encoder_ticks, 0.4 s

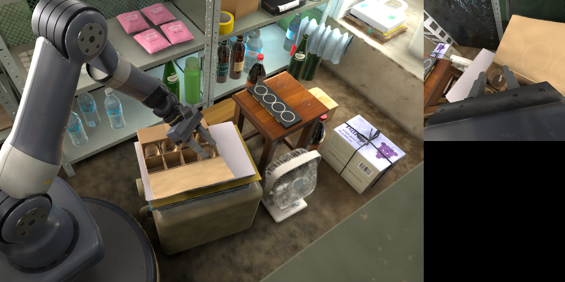R joints -15 48 96 -69 55 -45, 535 -47 521, 30 -72 -63, -92 -38 0, 40. Torso joints 132. Base. Camera 149 -454 1298, 42 43 -80, 75 -65 5
1874,2595,3141,1262,2676,1532,40,132,0,0,2048

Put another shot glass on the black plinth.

1875,2607,3139,1254,2672,1544,40,132,0,0,2048
